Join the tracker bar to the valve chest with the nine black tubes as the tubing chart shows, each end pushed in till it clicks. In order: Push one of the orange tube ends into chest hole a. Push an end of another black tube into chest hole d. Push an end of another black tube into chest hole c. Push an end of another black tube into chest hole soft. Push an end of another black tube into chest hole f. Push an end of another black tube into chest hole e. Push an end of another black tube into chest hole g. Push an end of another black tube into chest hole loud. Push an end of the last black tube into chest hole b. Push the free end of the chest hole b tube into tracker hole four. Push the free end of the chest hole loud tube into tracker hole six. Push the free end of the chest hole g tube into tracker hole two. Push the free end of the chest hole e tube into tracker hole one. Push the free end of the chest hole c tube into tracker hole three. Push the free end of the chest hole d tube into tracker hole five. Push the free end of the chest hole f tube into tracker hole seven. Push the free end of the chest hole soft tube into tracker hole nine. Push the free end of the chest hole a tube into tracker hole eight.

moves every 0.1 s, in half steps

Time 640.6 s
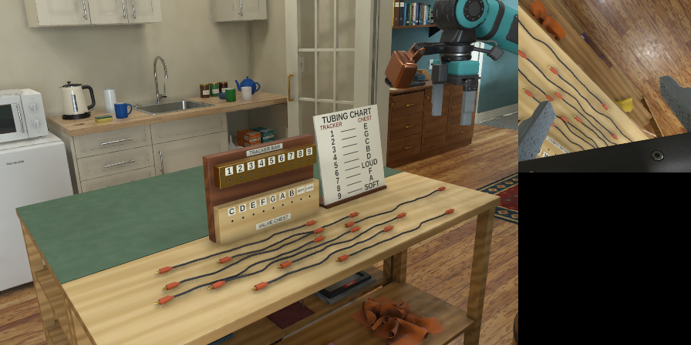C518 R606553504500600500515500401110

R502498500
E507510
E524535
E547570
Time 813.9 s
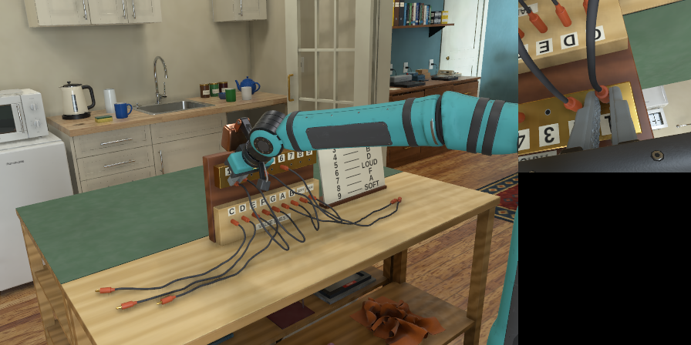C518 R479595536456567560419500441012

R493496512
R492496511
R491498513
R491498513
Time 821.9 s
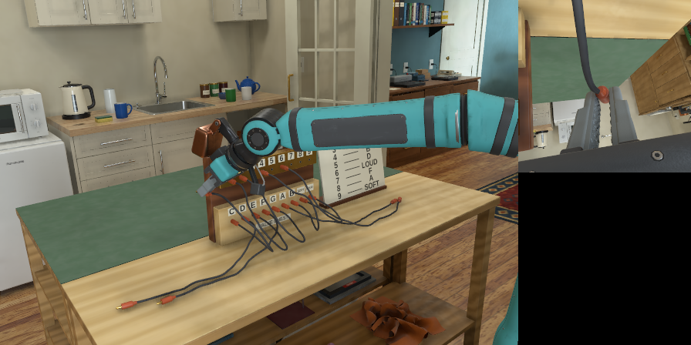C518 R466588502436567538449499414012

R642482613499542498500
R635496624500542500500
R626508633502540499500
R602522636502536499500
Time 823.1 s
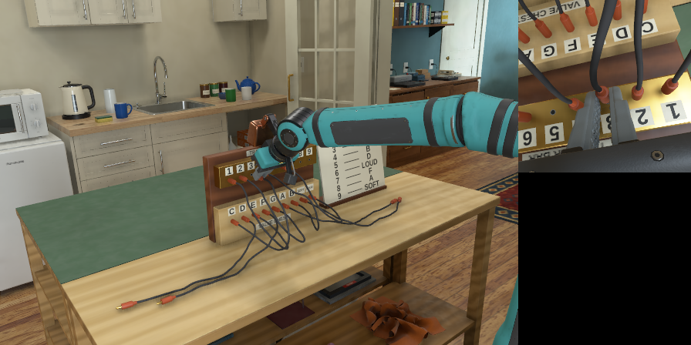C518 R495595544456567560419500441012

hold
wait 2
R500498503
R498498506
R495498511
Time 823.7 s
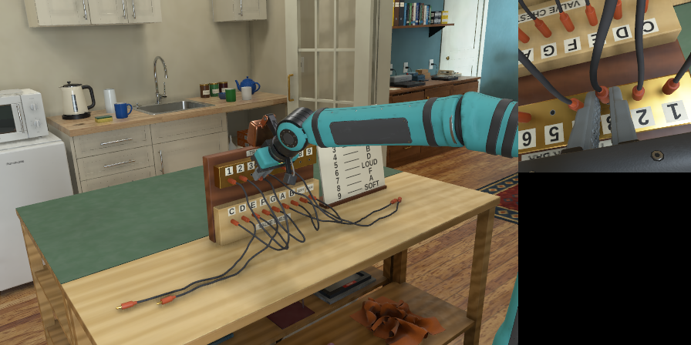C518 R495595544456567560419500441012

R493498513
R493498513
R493498513
R495498511
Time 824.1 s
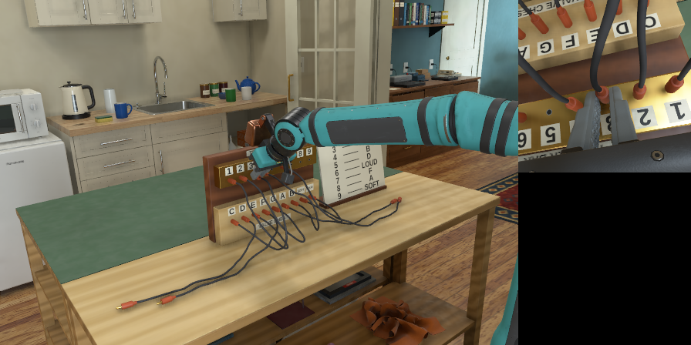C518 R493595547456567560419500441012

R493496510
R495498511
R492498514
R492498514
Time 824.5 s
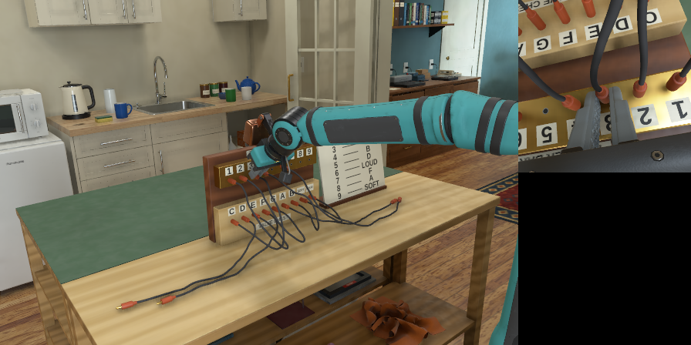C518 R492595548456567560419500441012

R492498514
hold
R496498505
R500498500
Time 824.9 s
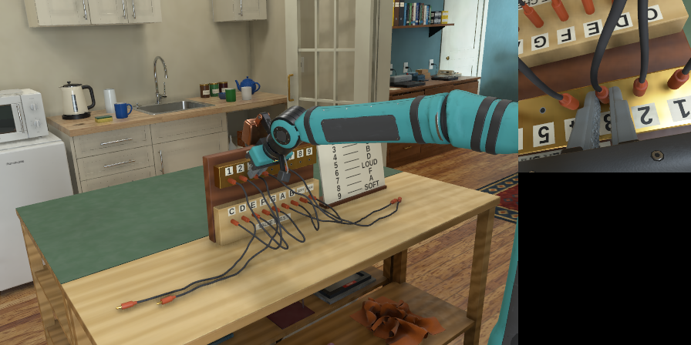C518 R492595549457568560419500441012

R501498498
hold
R503498500
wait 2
R503498500500500500514
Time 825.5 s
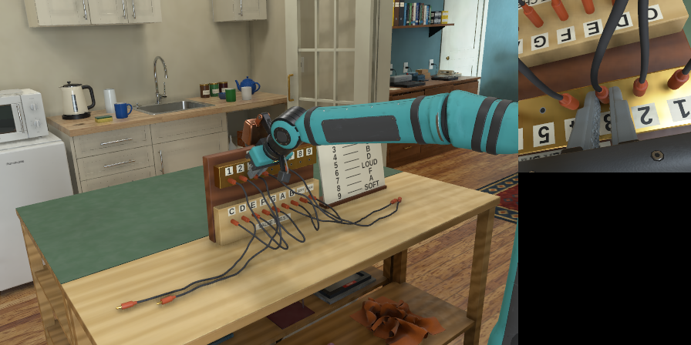C518 R492595549456567560419500441012

hold
hold
hold
R505492494
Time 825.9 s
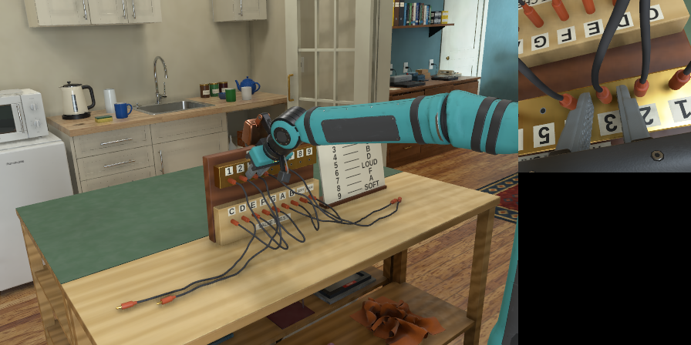C518 R492595549456567560419500441026

R509482484500498500500
R509466467500492500500
R504448441500482500500
R486438412500470500500
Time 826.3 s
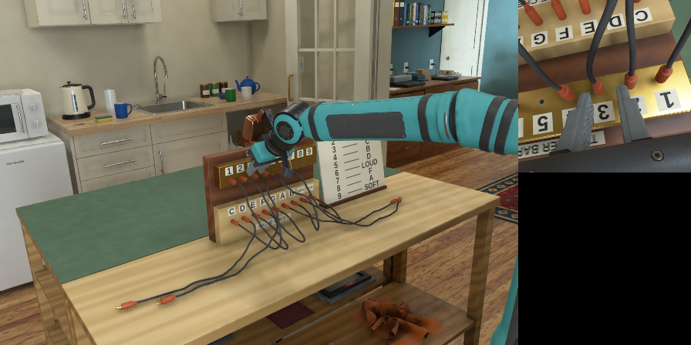C518 R492590544454567558422500437026

R456438384500456500500
R426450364500444500500
R401468354499434501500
R387486354499430501500
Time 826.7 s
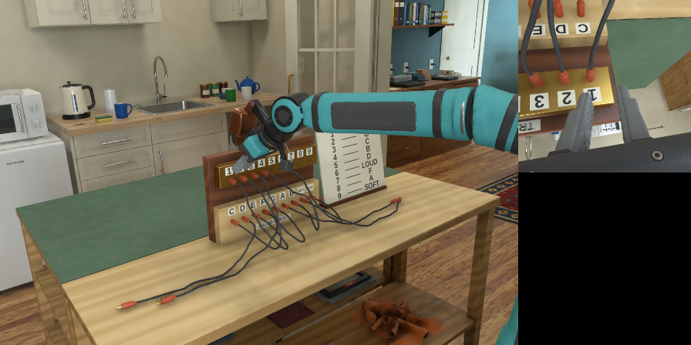C518 R481583524440567543443501418026

R382502359500426503500
R380518365499426503500
R382530369499426503500
R384542373498426501500
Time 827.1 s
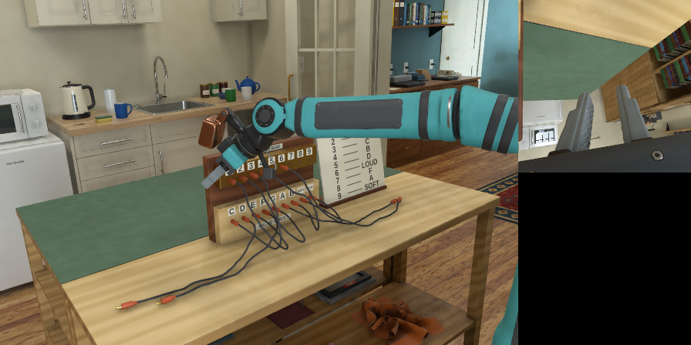C518 R463586504428567517478501403026

R384556377498426501500
R385568379498426502500
R388582381498428502500
R394596386498430502500
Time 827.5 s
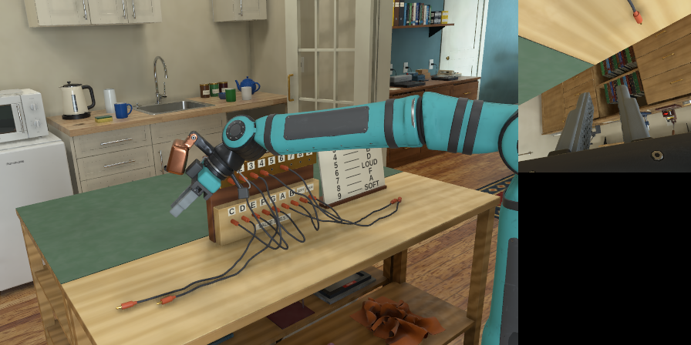C518 R445597485427567489516501401026

R399610392498434502500
R409620406498442502500
R426624420498456501500
R445618438497470501500
